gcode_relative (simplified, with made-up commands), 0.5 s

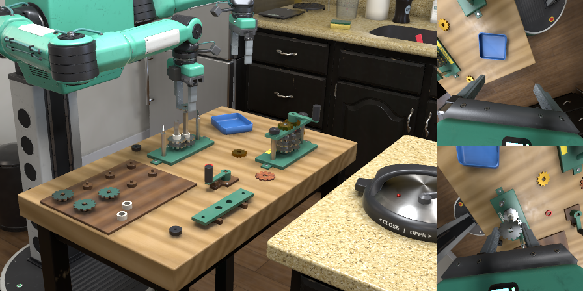R 466 24 133, 0 1 -100, 97 -26 0, 49. L 436 330 203, 1 -1 -100, -82 58 -2, 110. Base. Camera 1488 -1198 699, -55 74 -40, 80 60 1

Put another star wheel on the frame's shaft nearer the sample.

T1 G91 G1 X1.2 Y0.7 Z-9.9 A0.0 B0.0 C0.0 S41.3
